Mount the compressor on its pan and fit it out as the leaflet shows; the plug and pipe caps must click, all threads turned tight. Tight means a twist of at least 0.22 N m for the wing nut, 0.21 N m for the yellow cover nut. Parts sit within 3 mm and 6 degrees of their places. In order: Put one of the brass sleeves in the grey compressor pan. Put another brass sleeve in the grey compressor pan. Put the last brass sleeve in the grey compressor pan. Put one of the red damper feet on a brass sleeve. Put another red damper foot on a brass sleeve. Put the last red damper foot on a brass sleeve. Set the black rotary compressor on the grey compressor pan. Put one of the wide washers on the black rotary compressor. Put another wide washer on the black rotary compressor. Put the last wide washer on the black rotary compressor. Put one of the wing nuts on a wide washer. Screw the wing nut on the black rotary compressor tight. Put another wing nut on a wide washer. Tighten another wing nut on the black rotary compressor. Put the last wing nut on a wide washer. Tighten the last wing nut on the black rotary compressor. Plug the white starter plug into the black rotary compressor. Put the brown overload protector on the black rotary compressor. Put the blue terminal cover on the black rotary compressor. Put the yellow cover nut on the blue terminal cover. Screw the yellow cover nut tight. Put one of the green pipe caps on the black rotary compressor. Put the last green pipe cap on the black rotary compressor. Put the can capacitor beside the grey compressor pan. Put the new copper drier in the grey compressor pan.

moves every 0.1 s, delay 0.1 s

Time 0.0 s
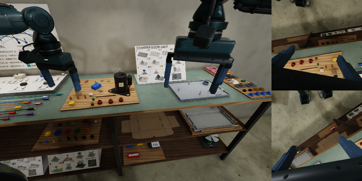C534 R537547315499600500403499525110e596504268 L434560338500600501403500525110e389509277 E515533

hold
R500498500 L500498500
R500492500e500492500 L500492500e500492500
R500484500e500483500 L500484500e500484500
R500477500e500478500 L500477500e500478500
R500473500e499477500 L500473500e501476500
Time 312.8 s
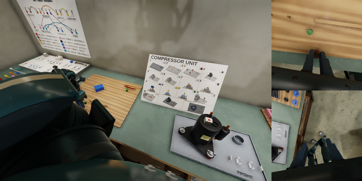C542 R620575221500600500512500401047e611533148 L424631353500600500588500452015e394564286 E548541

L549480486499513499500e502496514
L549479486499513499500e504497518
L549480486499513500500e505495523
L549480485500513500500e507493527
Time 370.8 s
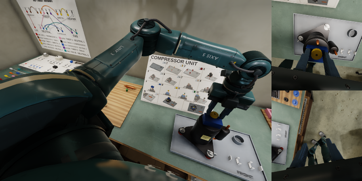C542 R620575221500600500512500401047e611533148 L578595316500600500594500465035e507529336 E548541

L500500500500446500500
L500500500500446500500
L500500500500446500500e501491497
L500500500500458500500
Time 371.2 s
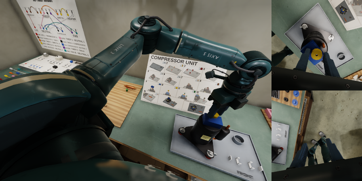C542 R620575221500600500512500401047e611533148 L578595316500600500587500550035e507526335 E548541

L500499500500478500500
hold
hold
L500500500500501500465
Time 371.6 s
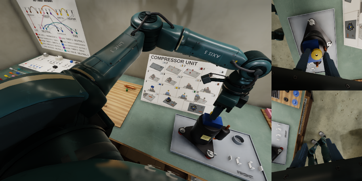C542 R620575221500600500512500401047e611533148 L578594316500600500568500573035e508525335 E548541

hold
hold
hold
hold
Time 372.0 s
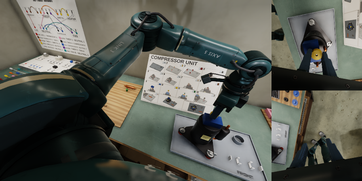C542 R620575221500600500512500401047e611533148 L578594316500600500569500573025e508525335 E548541

hold
L500500500500511500500
L500500500500531500500
L500500500500546500500
L500500500500551500500
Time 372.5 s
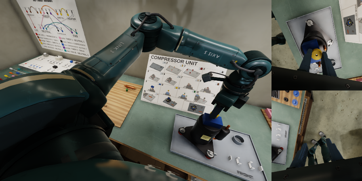C542 R620575221500600500512500401047e611533148 L578594316500600500587500550025e507527335 E548541

L500500500500552500500
L500500500500552500500
L500500500500552500500
L500500500500552500500
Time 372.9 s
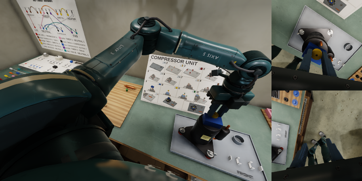C542 R620575221500600500512500401047e611533148 L578595316500600500597500477025e507529336 E548541

L500500500500552500500
L500500500500551500500
L500500500500551500500
L500500500500552500500e500500500
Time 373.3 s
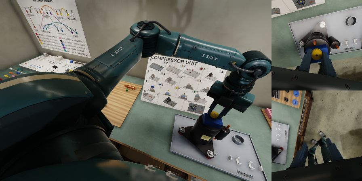C542 R620575221500600500512500401047e611533148 L578595316500600500564500423025e507531336 E548541

L499500500500552500500
L499500500500552500500
L500500500500552500500
L500500500500552500500
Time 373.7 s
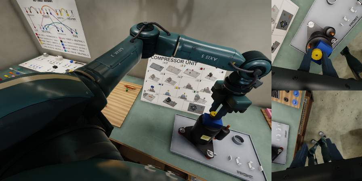C542 R620575221500600500512500401047e611533148 L578595316500600500494500400025e507532337 E548541

L500500500500552500500
L500500500500552500500
L500500500500551500500
L500499501500551500500
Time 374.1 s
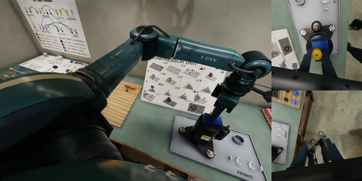C542 R620575221500600500512500401047e611533148 L578595316500600500421500439025e507535337 E548541

L500499501500552500500
L500499501500553500500
L500499501500541500500
L500499501500521500500
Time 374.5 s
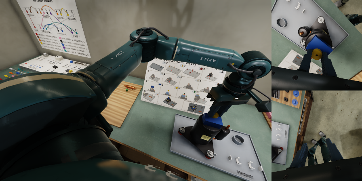C542 R620575221500600500512500401047e611533148 L578595316500600499400500507025e507536337 E548541

hold
hold
L500499500500501500511
hold
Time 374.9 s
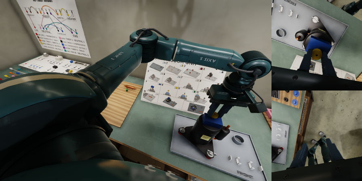C542 R620575221500600500512500401047e611533148 L578595316500600499402500517025e507536337 E548541

L500500500
hold
L500499500
L500492500
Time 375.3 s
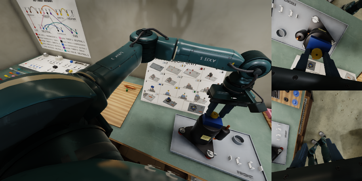C542 R620575221500600500512500401047e611533148 L578595316500600499402500518036e507536337 E548541

L499482500
L496473503
L491469509e490482503
L480479520500499500500
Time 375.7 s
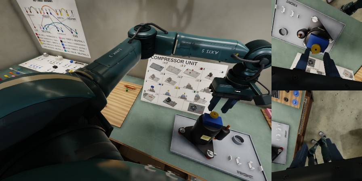C542 R620575221500600500512500401047e611533148 L576584318500600499402500518036e504531338 E548541

L468493529500498500494
L461503535
L460507536500499500500
L460509536
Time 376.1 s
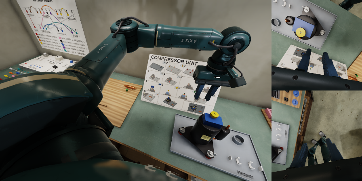C542 R620575221500600500512500401047e611533148 L564583329501600499401501516030e493530343 E548541

L461509536501499501500
L461509536501498501500
L461511535e460503504
L461512536500499500500
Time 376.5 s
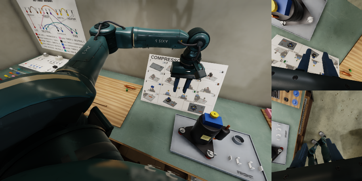C542 R620575221500600500512500401047e611533148 L547587344500600500401500514030e474534347 E548541

L461513535500499500500
L462515535500498500500
L462516535
L463517535
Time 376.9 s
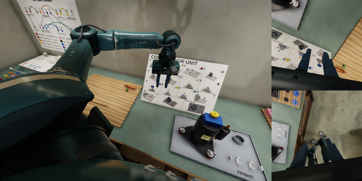C542 R620575221500600500512500401047e611533148 L528594360501600500401501512030e454538347 E548541

L463518534500499501500
L463520534500498501500
L463522533501498500500
L464523533e481504494
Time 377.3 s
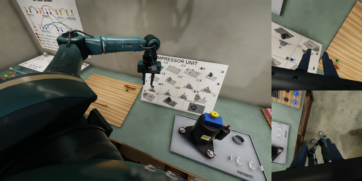C542 R620575221500600500512500401047e611533148 L512602374500600500401500510030e444541345 E548541

L464523533500499500500
L465523533500498500500
L464524532
L465523532
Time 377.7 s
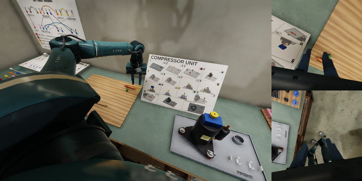C542 R620575221500600500512500401047e611533148 L497613388501600500400501508030e438544343 E548541

L466522531501499500500
L471522527
L477521521500499500500
L487520512
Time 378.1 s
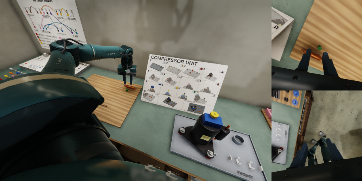C542 R620575221500600500512500401047e611533148 L484622399501600500400501507030e439547343 E548541

L495517505
L499511501
L500504500
hold
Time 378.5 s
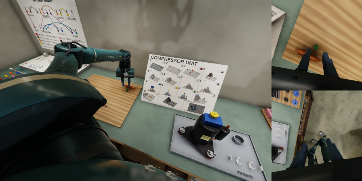C542 R620575221500600500512500401047e611533148 L482627400501600500400500507030e440548343 E548541

hold
hold
hold
L501500500
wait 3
L500508499
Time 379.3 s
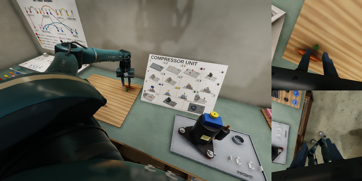C542 R620575221500600500512500401047e611533148 L483627400501600500400500507030e440548343 E548541

L501516499
L501521499
L501520499
L500516499
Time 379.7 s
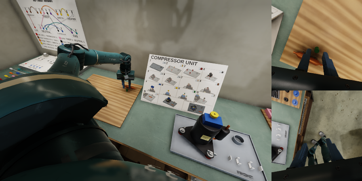C542 R620575221500600500512500401047e611533148 L483632400500600500400500507030e442550344 E548541

L499512500
L500506500
hold
hold
